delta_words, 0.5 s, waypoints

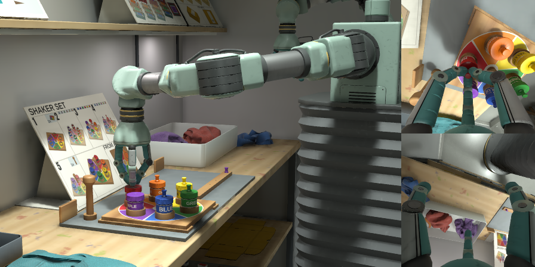R 303 141 2092, 0 100 0, -50 0 -87, 142, tips 0 -82 147, 71 41 147, -71 41 147. L -169 355 1437, 0 100 1, 82 0 58, 3, tips 0 10 145, 9 -4 146, -8 -5 146. Base. Camera 447, 0 16 99, 100 0 0

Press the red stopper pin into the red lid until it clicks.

R left 1 tipaway 0 L down 4 away 1 close 3t500488493i485510490m516509490 B500500500
